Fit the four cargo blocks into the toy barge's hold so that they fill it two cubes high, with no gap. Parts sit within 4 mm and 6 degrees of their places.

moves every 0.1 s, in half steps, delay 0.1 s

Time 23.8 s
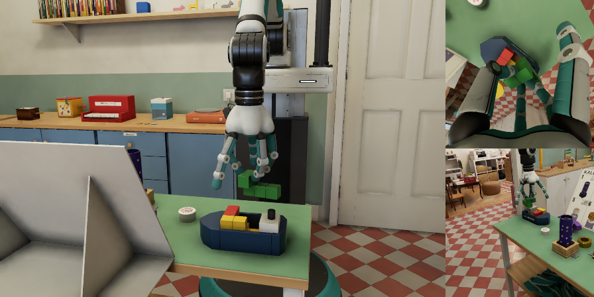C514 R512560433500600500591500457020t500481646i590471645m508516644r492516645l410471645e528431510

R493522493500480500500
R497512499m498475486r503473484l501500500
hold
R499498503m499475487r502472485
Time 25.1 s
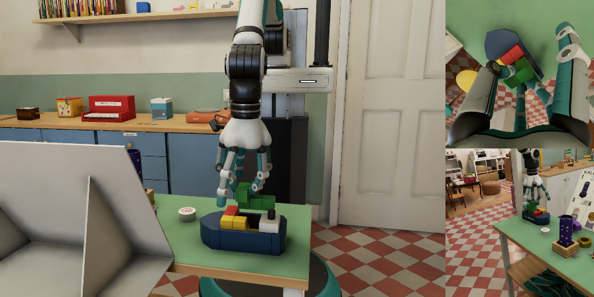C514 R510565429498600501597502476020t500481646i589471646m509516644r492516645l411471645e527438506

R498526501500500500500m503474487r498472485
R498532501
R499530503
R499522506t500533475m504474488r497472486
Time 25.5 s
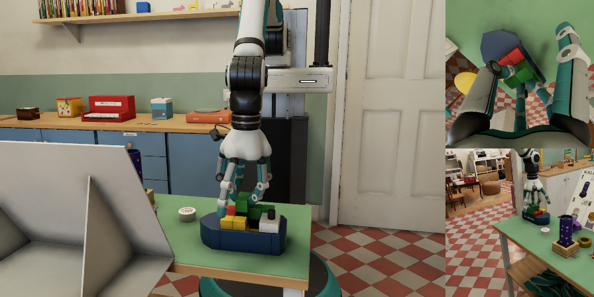C514 R510571429498600502597503476021t500481646i589471646m509516644r491516645l411471645e527442504

R498510504
R498504504
Rm505474488r496472486
hold
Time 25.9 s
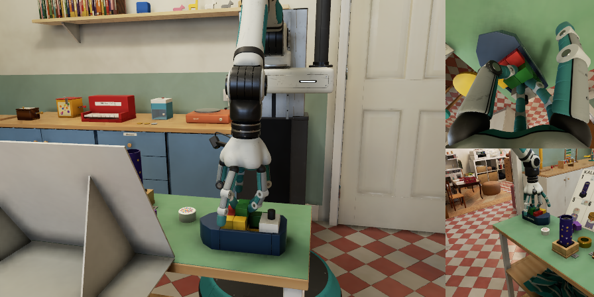C514 R510575429498600502597503476021t500481646i589471646m509516645r491516645l411471645e527444503

hold
Rm506474488r495471486
hold
R497496502
Rm507474488r494472486
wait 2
R499500503t500519489m500487495r500486494
Rt500501500m499500500r501500500
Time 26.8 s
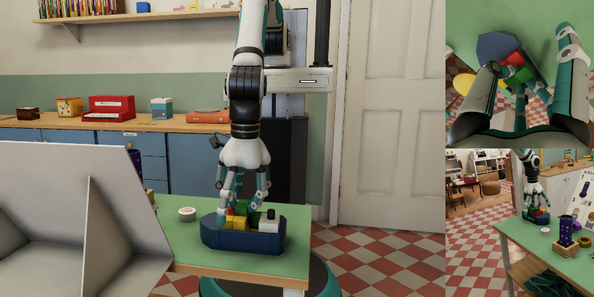C514 R509575429498600502597503476021t500481646i589471646m510515645r491515645l411471645e527444503

Rt500499500m501500500r499500500
Rm501500500r499500500
Rt500500499m502500499r498500499
Rt500500499
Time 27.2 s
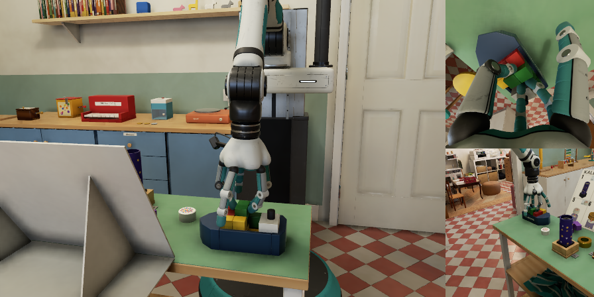C514 R510575429498600502597503476025t500478647i589471646m510517645r491517646l411471645e527444503

Rt500496499i502500499m504503500r495503500l498500499
R498496504t500491500i512496493m508508501r491508501l489496494
R497484502t500489500i513496492m510511501r490510501l484495491
R494468502500504500500i513496492m506507501r494507500l486496492
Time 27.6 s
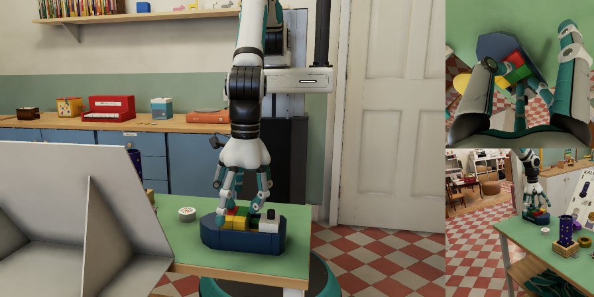C514 R509575430498600502597503476038t500472646i595469642m515522645r485522646l405469642e527444503

R480448506500522500500t500497500i512496491m503503501r497503500l488496491
R462436508498542501500i511496491l491497492
R442434509498564501500r500500501l493498494
R428438511497578499500
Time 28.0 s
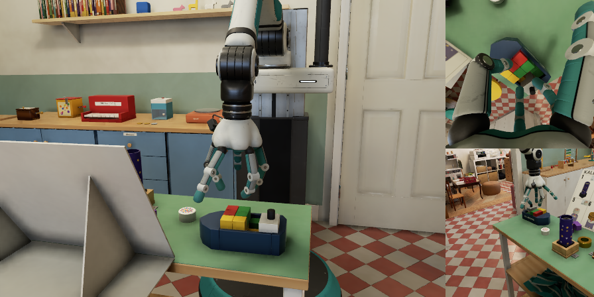C514 R504564430497600501590503455050t500467646i609464632m520527646r481527646l391464632e525438506

R422446512497586499500
R422454512497586499500i501500499l499500499
R423462514500586500500i501500499
R422464512500588500500
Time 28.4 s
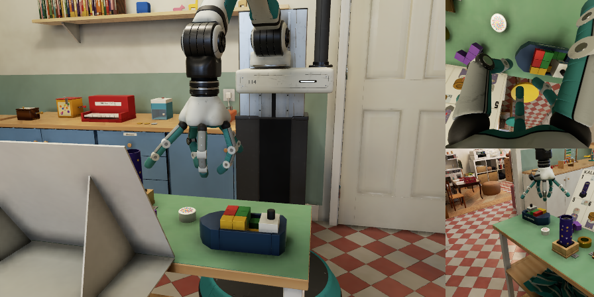C514 R488553433499600501546501411050t500467646i612463630m520527646r481527647l388464629e519433511

R422470512498588501500
R423474514498586501500
R425478513498586501500
R425482513499588498500
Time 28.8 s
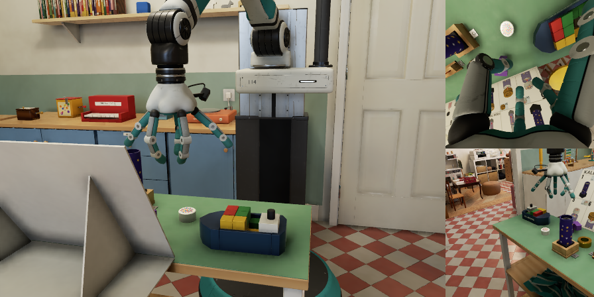C514 R471547435499600501482501402050t500467646i613463629m520527646r481527647l387464629e511433514

R422490512499588498500
R425498513498586501500
R434510512498576501500
R444520510500564500500
